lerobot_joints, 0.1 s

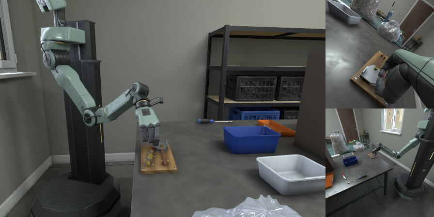R joints -77 37 88 -27 -90 40, 317 668 31, 5 13 -99, 87 49 11, 0, tips 22 44 128, 24 68 131, 8 53 83, -13 48 74. Torso joints 415. Base. Camera 1058 904 361, -94 -26 -22, -26 96 1
{"j1.pos": -77.1, "j2.pos": 36.9, "j3.pos": 88.3, "j4.pos": -27.4, "j5.pos": -89.7, "j6.pos": 40.3, "grip.pos": 0, "thumb_x.pos": 21.9, "thumb_y.pos": 43.9, "thumb_z.pos": 128.0, "index_x.pos": 24.5, "index_y.pos": 67.9, "index_z.pos": 130.6, "middle_x.pos": 8.2, "middle_y.pos": 52.7, "middle_z.pos": 82.9, "ring_x.pos": -13.1, "ring_y.pos": 48.3, "ring_z.pos": 73.8, "t1.pos": 414.6, "forward.pos": 0.0, "left.pos": 0.0, "turn_left.pos": 0.0}

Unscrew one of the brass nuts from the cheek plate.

{"j1.pos": -73.3, "j2.pos": 34.4, "j3.pos": 92.4, "j4.pos": -15.2, "j5.pos": -84.2, "j6.pos": 21.6, "grip.pos": 0, "thumb_x.pos": 23.5, "thumb_y.pos": 51.4, "thumb_z.pos": 124.5, "index_x.pos": 26.0, "index_y.pos": 59.4, "index_z.pos": 126.0, "middle_x.pos": 8.2, "middle_y.pos": 52.7, "middle_z.pos": 79.0, "ring_x.pos": -13.1, "ring_y.pos": 49.3, "ring_z.pos": 70.8, "t1.pos": 414.6, "forward.pos": 0.0, "left.pos": 0.0, "turn_left.pos": 0.0}
